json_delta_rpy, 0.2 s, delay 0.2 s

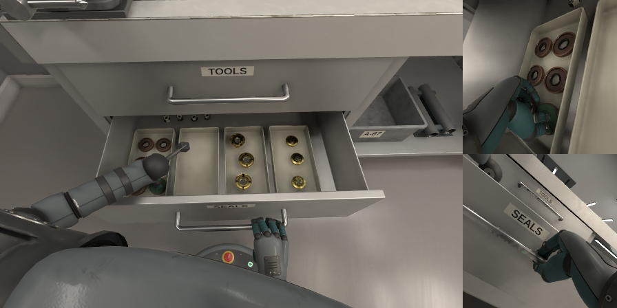R 239 -15 96, 72 26 -64, 60 23 76, 0, tips 15 41 123, 22 51 124, 7 46 123, -12 49 121, -28 57 109. L 291 336 9, -21 -2 -98, -40 -91 10, 12, tips 18 -28 106, 18 -66 108, 6 -44 74, -10 -40 66, -21 -39 60. Camera 114 19 685, 46 13 -88, 27 -96 0

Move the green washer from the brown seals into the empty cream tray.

{"left": {"position": {"x": 0.1, "y": 1.5, "z": 0.4}}}
